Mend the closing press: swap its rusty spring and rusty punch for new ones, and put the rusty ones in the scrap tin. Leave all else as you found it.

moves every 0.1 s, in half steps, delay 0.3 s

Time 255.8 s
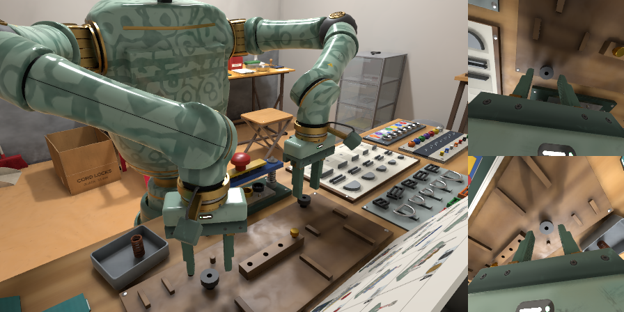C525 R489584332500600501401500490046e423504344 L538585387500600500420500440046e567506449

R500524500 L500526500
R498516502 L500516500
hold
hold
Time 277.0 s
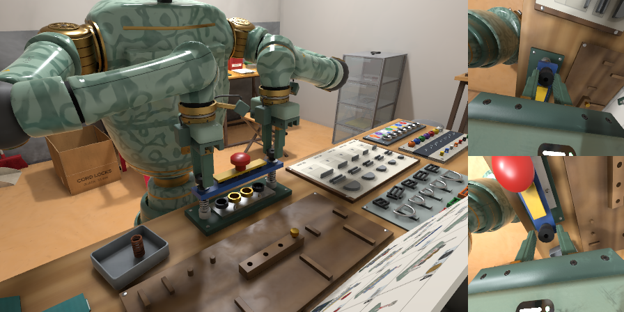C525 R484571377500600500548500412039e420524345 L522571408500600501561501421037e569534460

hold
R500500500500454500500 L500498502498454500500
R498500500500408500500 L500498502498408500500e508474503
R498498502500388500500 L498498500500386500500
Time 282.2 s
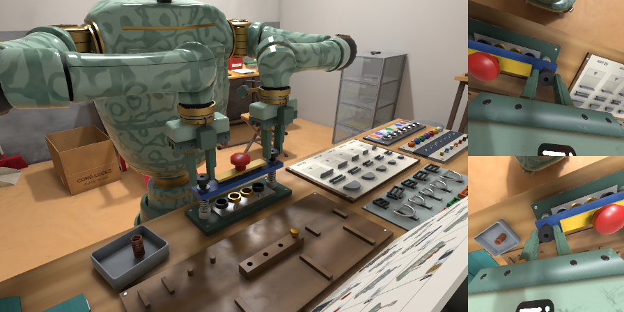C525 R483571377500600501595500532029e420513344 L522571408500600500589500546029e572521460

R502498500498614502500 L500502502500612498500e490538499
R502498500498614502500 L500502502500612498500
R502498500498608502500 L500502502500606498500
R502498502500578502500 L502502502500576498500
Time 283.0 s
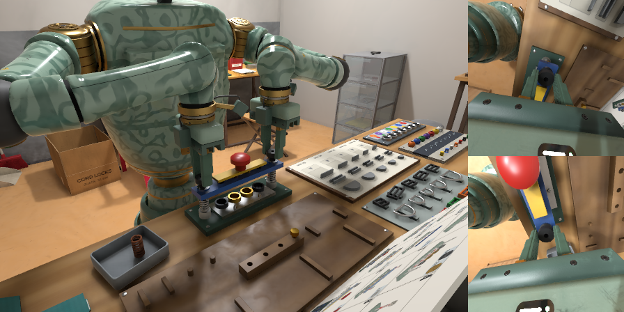C525 R483571377500600500551500414034e420523345 L522571408499600500564500423029e570533460

hold
L498498500
hold
hold
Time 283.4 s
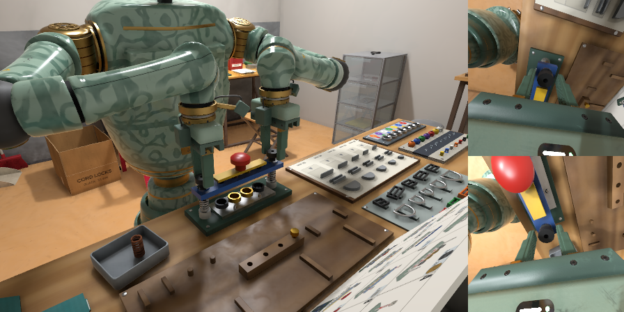C525 R484571377500600500548500412039e420524345 L522572408500600500561500421040e569534460

hold
R500498500500456500500 L500500500500454500500e502492502
R500498500500412500500 L500500500500408500500
R498498500500392500500 L500498502500390500500
R498500502500392500500 L498498502498388500500
R498500502500392500500 L500498500498388500500
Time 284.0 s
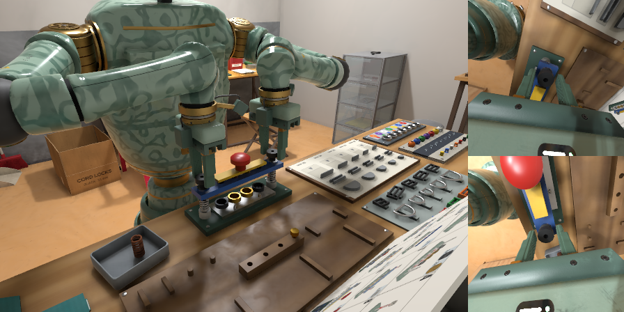C525 R484571377500600500565500424039e420523345 L522572408500600500577500436040e570533460

R498498502500392500500 L500498500500388500500e508470499
R500498500500390500500 L500498500500388502500
R500498500502390500500 L498498500498388500500
R500498500502392500500 L500498502498388500500
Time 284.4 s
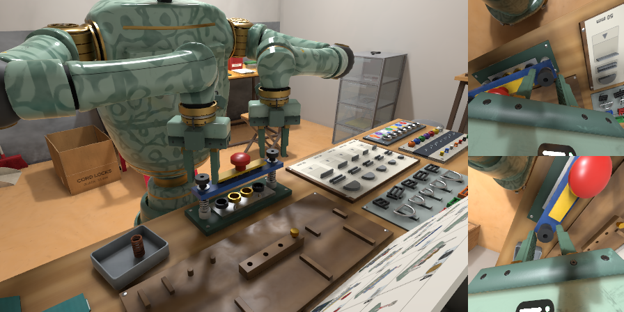C525 R484571377500600500600500502039e420515344 L522572408500600500597500522040e572523460

R498498500500392500500 L498498502500388500500
R498500500500392500500 L498498500500388502500
R500500500500392500500 L498498500500388500500
R500498500502392500500 L500500500500388500500e500472498
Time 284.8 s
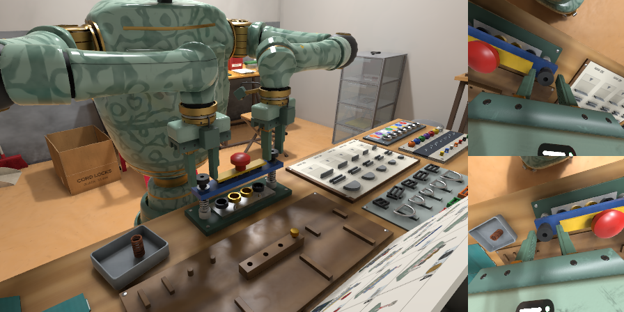C525 R484571377500600500568500573039e421509344 L522572408500600500550500586040e573516459

R498498502502390500500 L500498500500388500500
R498500502502390498500 L500498500498388500500
R500500502500392498500 L498498502498388500500
R500498500500392500500 L498498502500388502500
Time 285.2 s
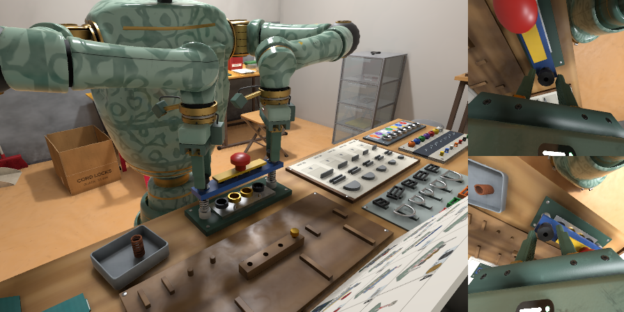C525 R484571377499600500506500600039e421505344 L522572408500600500481500598040e573511459

R500498500500392500500 L500498500500390502500
R500498500502392500500 L500500500500388500500
R498500500502392500500 L498500500500388500500
R498498500500392500500 L498498502500388500500e494472497
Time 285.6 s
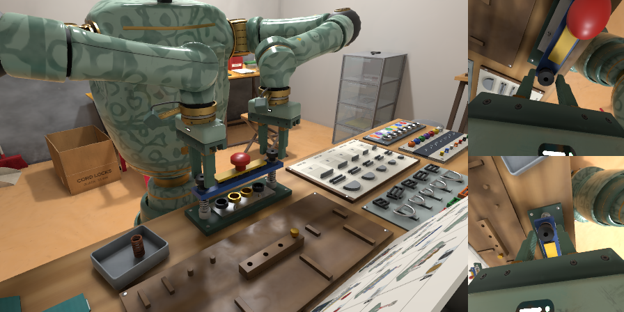C525 R484571377500600500433500574039e422500345 L522572408500600500415500553040e572504458

R498500502500390500500 L500498502500388500500
R500498502500390500500 L500498500498388500500
R500498500502392500500 L500498500498388500500
R498498500502392500500 L498498500500388502500
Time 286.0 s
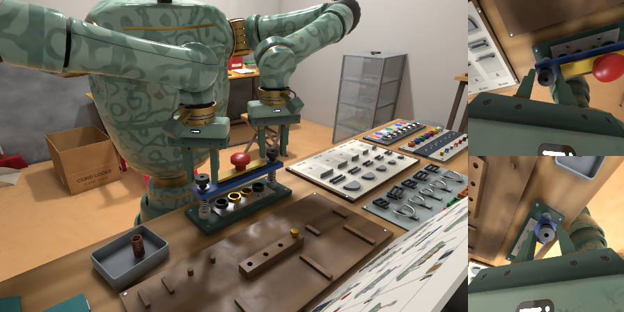C525 R484571377500600500400500505039e422496345 L522572408500600500403500475040e571497457

R500500500500400500461 L498498500500396502460
R500500502500436500500 L500498500500434500500
R500498502500484500500 L500500500498484500500
R502498502500542500500 L498500500498544500500
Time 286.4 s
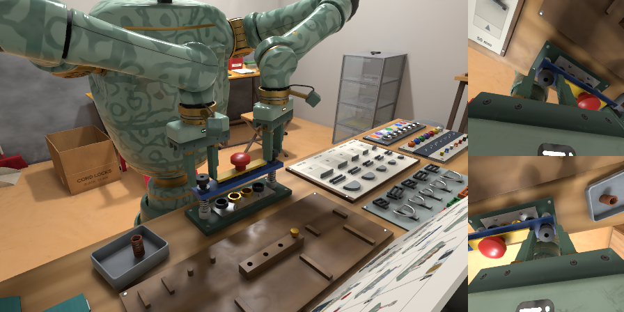C525 R484571377500600500426501432039e423492346 L522572408500600500452500412039e568489456

R502498502500586500500 L498500500500590500500
R502498502498606500500 L500500500500612500500
R502498502498610500500 L500500500500616500500
R502498502498612500500 L500500502500614500500
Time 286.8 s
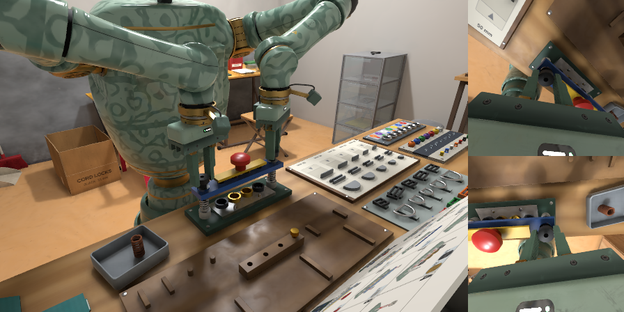C525 R483571377500600500419500441028e423493346 L522572408500600500441500419028e568489457

R502498502498612500500 L500500502500614500500
R502498502498610500500 L500500502500614498500
R502498502500612500500 L500500502500614498500
R502498502500612500500 L500500502500614498500e506542503
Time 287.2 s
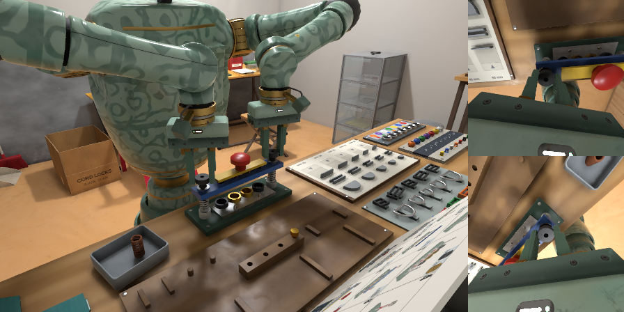C525 R483571377500600500400500506028e422495345 L522572408500600500402500478028e570495457

R502498502498612500500 L500500502500614498500
R502498502498612500500 L502500502500612498500
R502498502498612500500 L502500502500614498500
R502498502498612498500 L502500502500614498500
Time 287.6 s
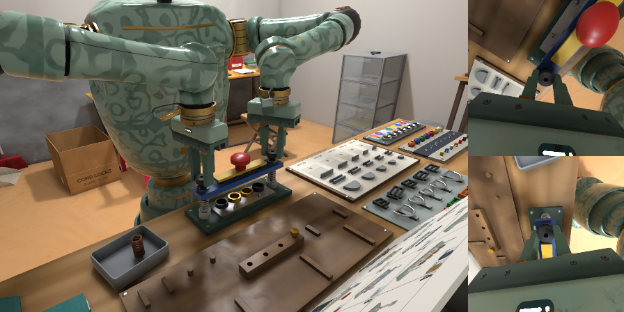C525 R483571377500600500434500575028e422500345 L522572408500600500418500558028e572503458

R502498502498612498500 L502500502500614498500
R502498502498610500500 L502500502500612498500
R502498502498610500500 L502500502500612498500
R502498502498612500500 L502500502500614498500e498540502
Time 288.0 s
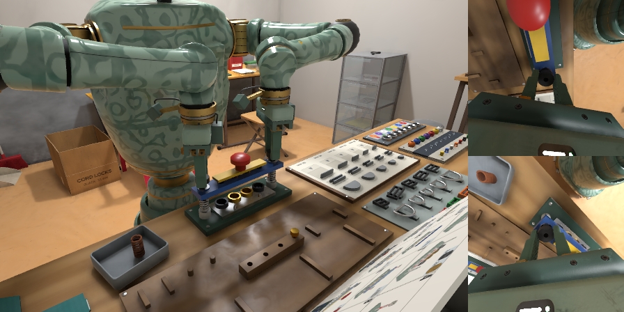C525 R483571377500600500518500598028e421506344 L522572408500600500497500600028e573511459

R502498502498612500500 L502500502500614500500
R502498502498612500500 L502500500500614500500
R502498502498610502500e502518500 L502500500500610500500
R502498502498594502500 L502500500500594500500
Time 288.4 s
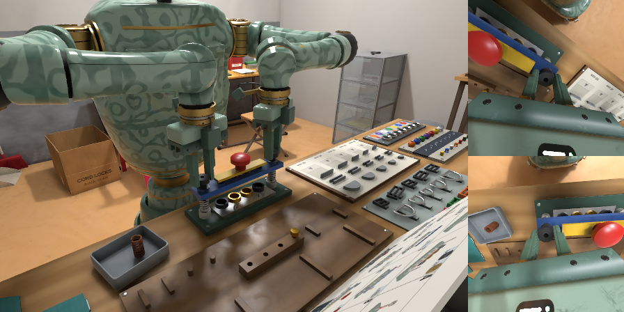C525 R483571377500600501576500565028e420510344 L522572408500600500564500577028e573517460

R502498502498578502500 L502500500500576500500
R502498502500570502500 L502500500500566498500
R502498502500568500500 L502500500500566498500
R502498502500568500500 L500500500500566500500
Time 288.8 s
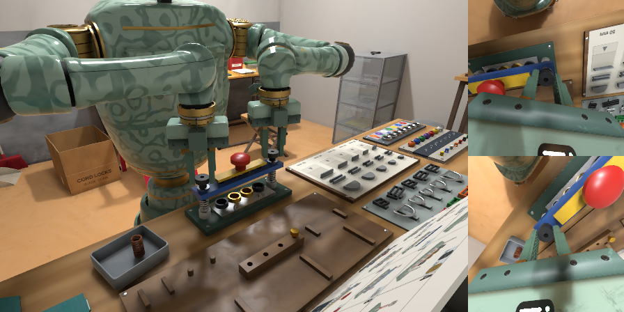C525 R483571377500600500600500500028e420514344 L522572408500600500599500514028e572524460

R502498502500568500500 L500502502500566500500e494528503
R502498502500570500500 L502502502500566500500
R502498502500572500500 L502502502500566500500
R502498502500572500500 L502502502500568500500
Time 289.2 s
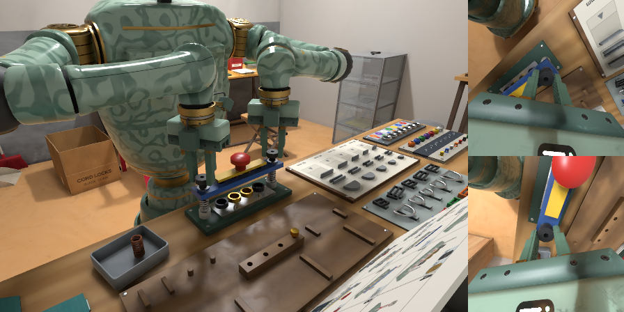C525 R483571377500600500589500455028e420518344 L522572407500600500595500468027e571527460

R502498500500568502500 L502502502500566500500
R502498500500546500500 L502502502500544498500
hold
hold
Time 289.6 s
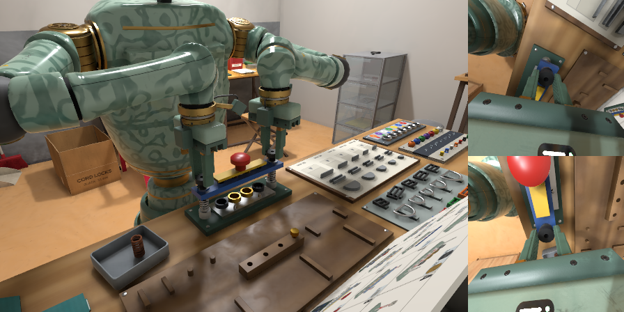C525 R483571377500600500554500416029e420523345 L522572408499600500568500426027e570533460

L500502502500508500500
hold
hold
R500498500500532500500
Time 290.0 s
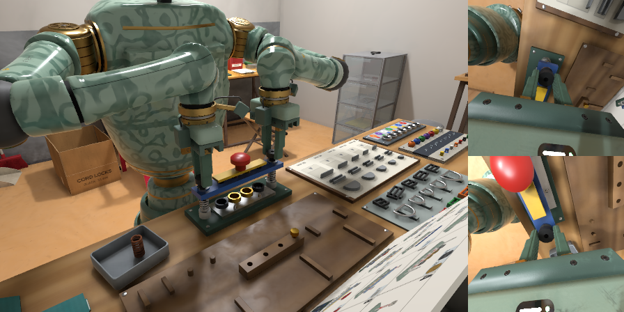C525 R484571377500600500547500412028e420524345 L522572408499600500563500422027e569534460

R500498500500560500500
R500498502500548502500
hold
hold
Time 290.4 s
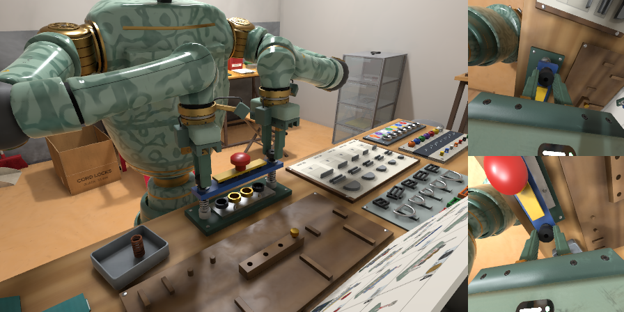C525 R484571377501600500534500406027e420524345 L522572408499600500563500422027e569534460

hold
L500500502500500500500
hold
hold
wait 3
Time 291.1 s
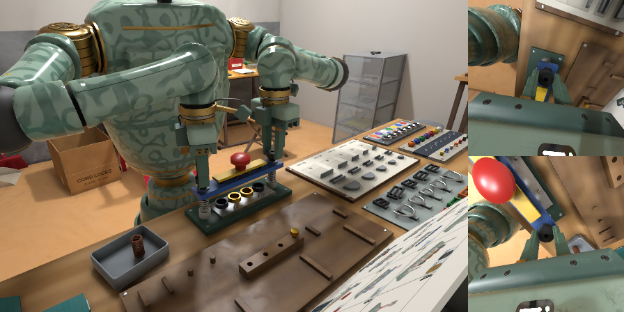C525 R484571377500600500522500402027e420526345 L522572408499600500562500422027e569534460

hold
hold
R500498502500504500517 L500500502500500500517
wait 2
L498498500
hold
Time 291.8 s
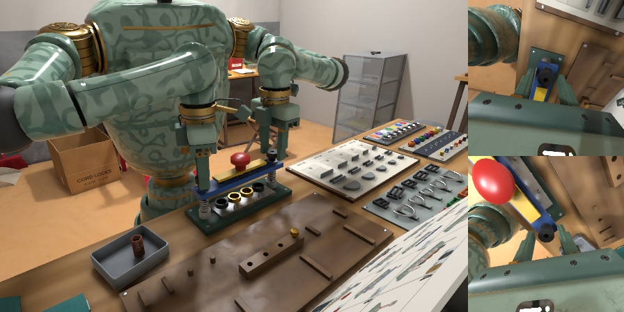C525 R484571377500600500520500402044e420526345 L522572408499600500562500422044e570534460

hold
L500496500
L500484500500504498500
L500468502
L501458504500494500500
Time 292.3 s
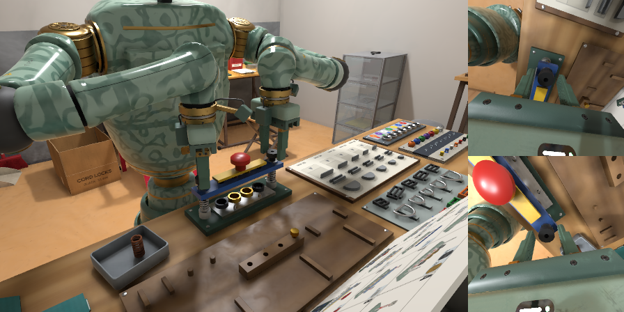C525 R484571377500600500520500402044e420526345 L522572408499600500562500422044e570533460

L505458507500478500494
L512474512500448500500
L519490520500418500500
L524498525500398500500
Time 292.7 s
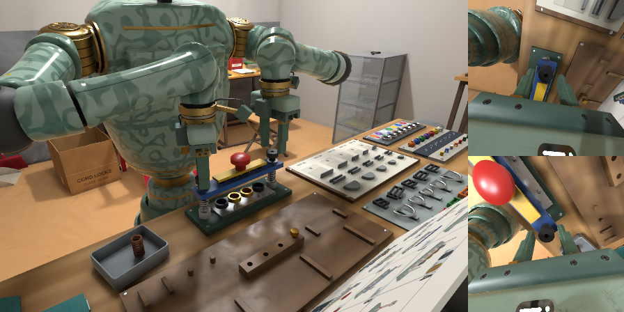C525 R484571377500600500520500402044e420526345 L522565408500600500564500423040e571526459

L526498529500388500500
L526498529500384502500e520468542
R500496500 L526498529500382502500e518472542
R500482500 L526498529500382500500
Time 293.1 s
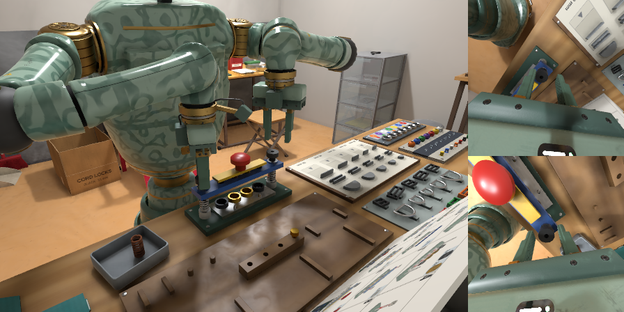C525 R484571377500600500520500402044e420526345 L526563412500600500597500474038e576517466

R500466502 L526498529500382500500
R503454504500498500500 L526498529500382500500
R509454509500494500516 L526500531500382500500
R530470524500482500500 L526500529500384500500
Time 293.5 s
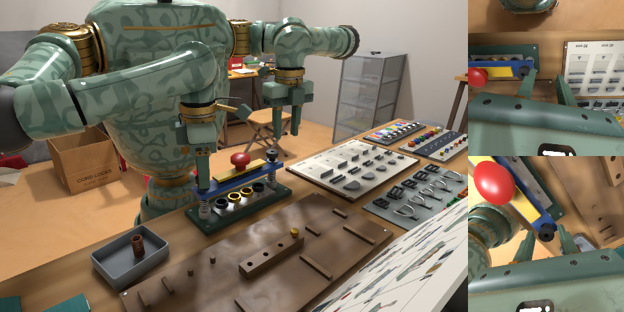C525 R484569377500600500520500402044e421524345 L532563418500600500583500556038e579511475

R552488539500472500500 L526500529500384500500
R570498553500462500500 L526498529500386500500
R577500558500458500500 L524498527500394500500
R561498548500466498500 L517498520500420500500
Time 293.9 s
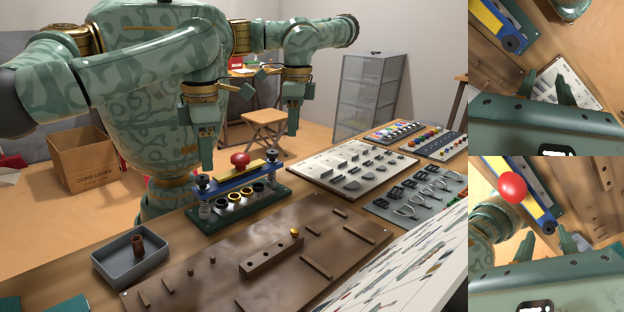C525 R488561381500600500528500404045e429519346 L538563424500600500512500599038e581504484

R539500531500478498500 L512500512500448500500
R518500514 L505498505500474500500
hold
hold
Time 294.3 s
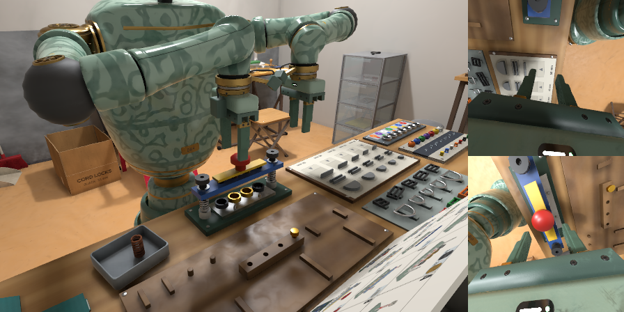C525 R501561390499600500550500414060e442517351 L542563429500600500450500587038e581501489

hold
R498500498500498500500
R496504499
R498508498
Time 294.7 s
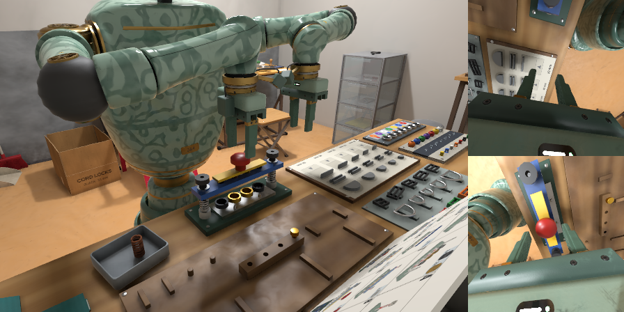C525 R503561392500600500554500416060e445517352 L543563429500600500441500581038e581501490

R498512500
R498520500
R498528500
R500524500
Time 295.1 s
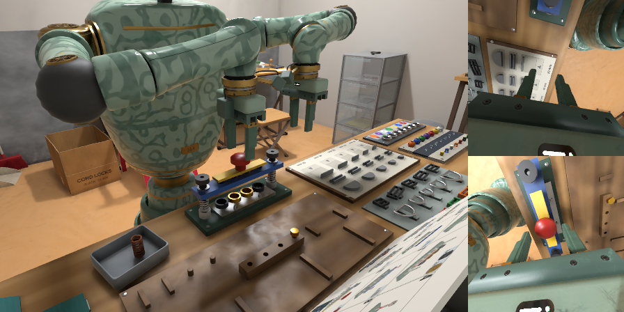C525 R503563392500600500555500416060e444518352 L543563429500600500441500581038e581501490

R500516500
hold
hold
hold
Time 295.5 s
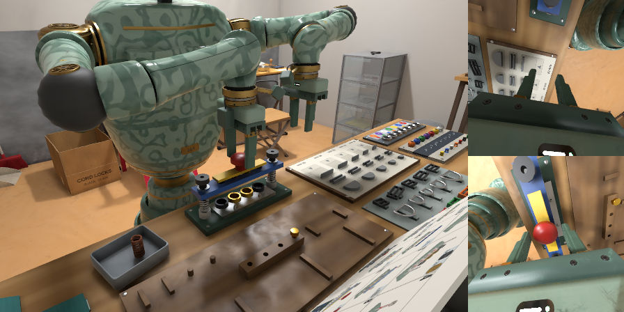C525 R503568391500600500554500416060e444521352 L543563429500600500441500581038e581501490

R500500500500500500460
R500500500500500500460
R498500502500500500460
R500500500500500500490
R500500500500476500490
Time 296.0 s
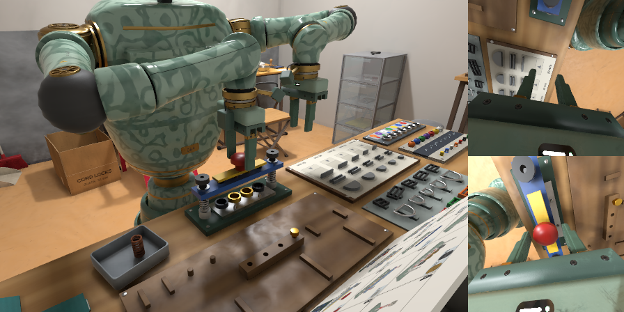C525 R503568392500600500554500416043e444522352 L543563429500600500441500581038e581501490

R500500500502434500490
R500500500502402500500
R498500500500390500500
R498500500500388498500
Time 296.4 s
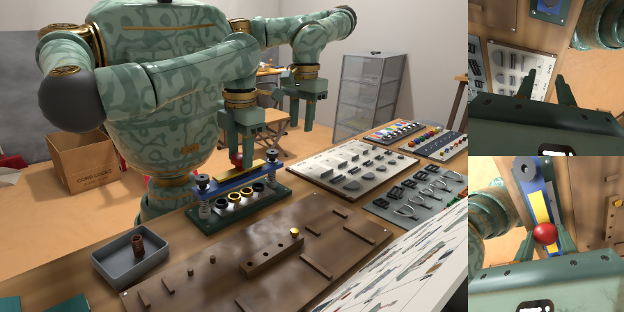C525 R503568392500600500564500424042e444520352 L543563429500600500441500581038e581501490

R498500500500388500500
R498500500500388500500
R498500500500390500500
R498500500500390500500
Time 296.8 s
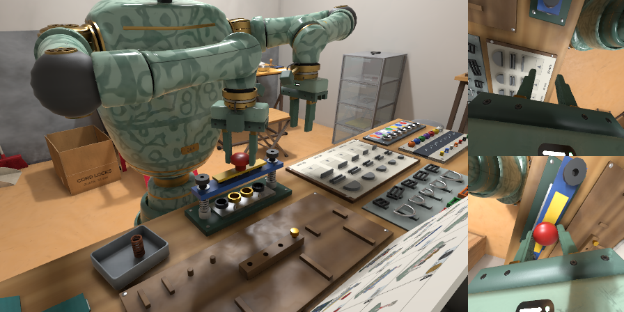C525 R503568392500600500598500482042e444514351 L543563429500600500441500581038e581501490

R498500500500388502500
R498500500500388502500
R498500500500388502500
R496500501500388502500
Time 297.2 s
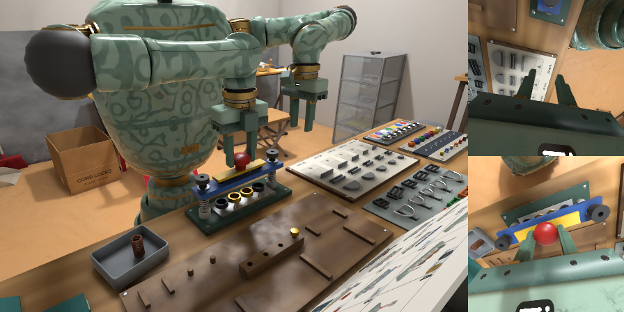C525 R503568392500600500575500567042e444506351 L543563429500600500441500581038e581501490

R496500501500390500500
R498500500500390500500
R498500500500388502500
R498500498500388502500
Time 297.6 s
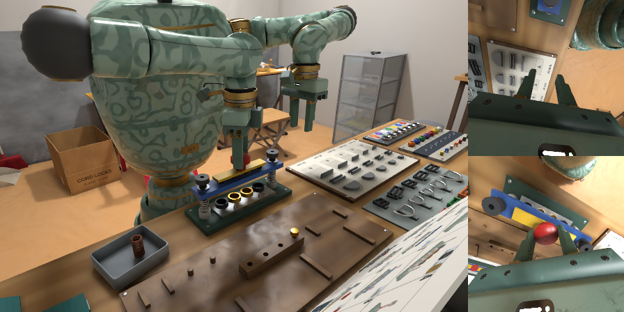C525 R503568392500600500503500600042e444501352 L543563429500600500441500581038e581501490

R498500498498388500500
R498500498498390500500
R498500498500388500500
R498500498500388502500
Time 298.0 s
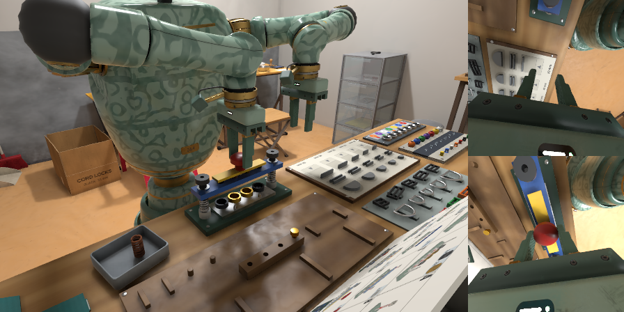C525 R503568392500600500437500578042e445498353 L543563429500600500441500581038e581501490

R498500498500388500500
R498500498500390500500
R500500498500390500500
R500500498500390500500
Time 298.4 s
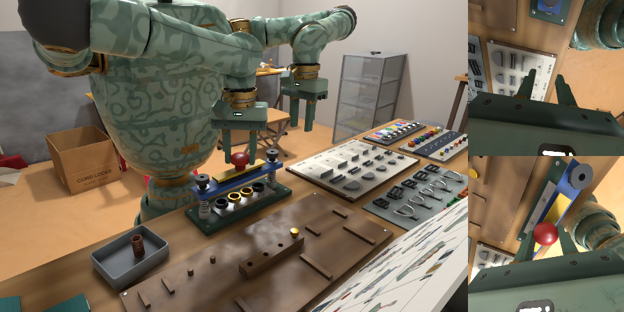C525 R503568392500600500400500497042e445493354 L543563429500600500441500581038e581501490

R500500500500388500500
R500500500500408500500
R498500500500442500500
R498500500500474500512
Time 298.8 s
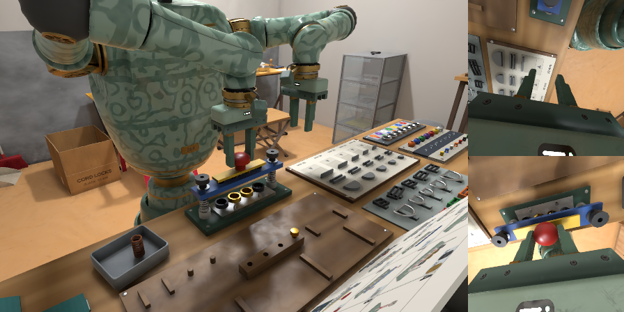C525 R503568392500600500425500433042e445490355 L543563429500600500441500581038e581501490

hold
R500500500
hold
hold
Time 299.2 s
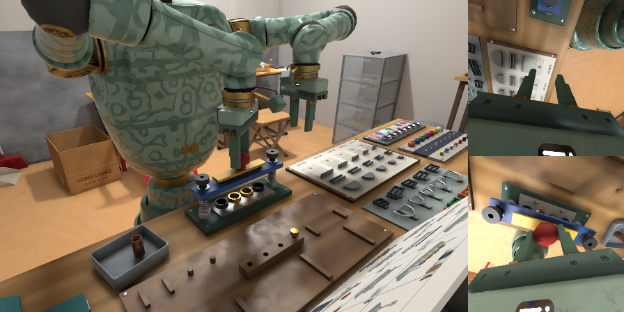C525 R503568392500600500464500407055e446489355 L543563429500600500441500581038e581501490

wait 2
R500500500498546500500
R500500500498592500500e499518494
R498498500498614500500
R498498500500614500500
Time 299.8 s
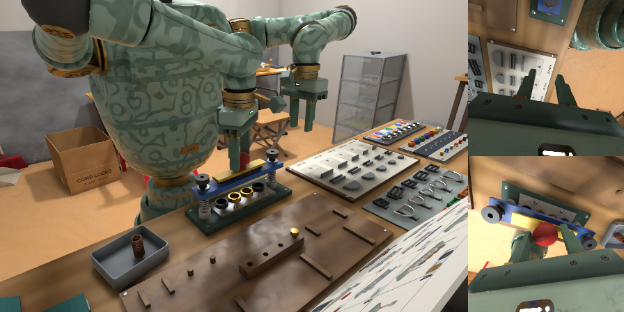C525 R503568392500600500464500407054e446489355 L543563429500600500441500581038e581501490

R500500502498614498500
R500500500498614500500
R500498500500614500500
R498498500500614500500
